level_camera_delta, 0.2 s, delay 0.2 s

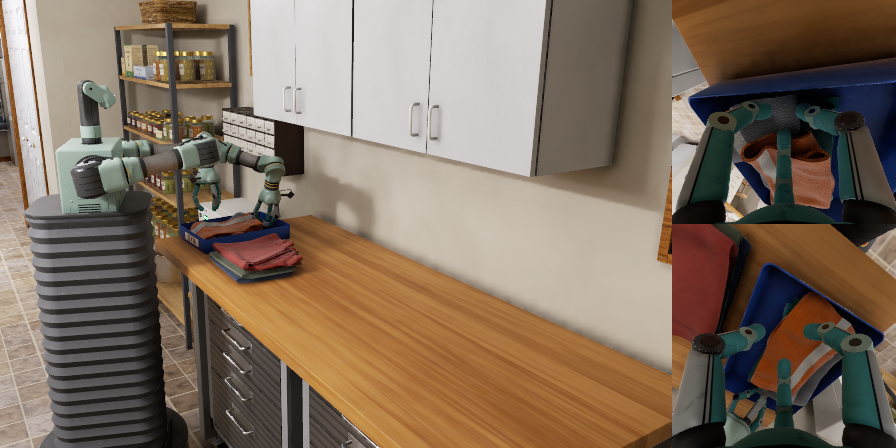R -472 604 2326, 8 99 -11, -54 14 83, 50, tips 0 -33 147, 29 17 146, -29 17 146. L -283 707 2513, -18 96 21, 78 27 -56, 32, tips 0 24 146, 21 -12 147, -21 -12 146. Base. Camera 765, 0 28 96, 100 -1 0

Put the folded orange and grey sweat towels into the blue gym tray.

R500500500500500500499t500500500i500500500m500500500 L500506502500500500501t500500500i500500500m500500500 B500500500
